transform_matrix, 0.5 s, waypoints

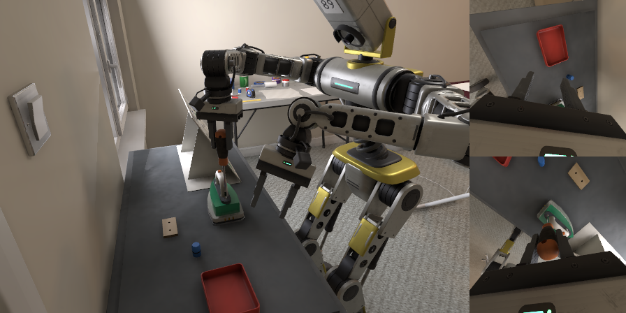R 517 6 250, 0 0 -100, 71 -70 0, 33. L 507 240 191, 41 2 -91, 74 -59 32, 54. Base. Camera 783 717 574, -35 -83 -43, -91 41 -4
right matrix: 0.702 0.712 -0.005 0.517 0.712 -0.702 0.002 0.006 -0.002 -0.005 -1.000 0.250; gripper: 0.033
left matrix: 0.535 0.739 0.409 0.507 0.806 -0.592 0.015 0.240 0.253 0.321 -0.913 0.191; gripper: 0.054
base: 0.000 0.000 0.000

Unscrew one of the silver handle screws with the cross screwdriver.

right matrix: 0.961 -0.277 -0.002 0.518 -0.277 -0.961 -0.003 0.005 -0.001 0.004 -1.000 0.250; gripper: 0.000
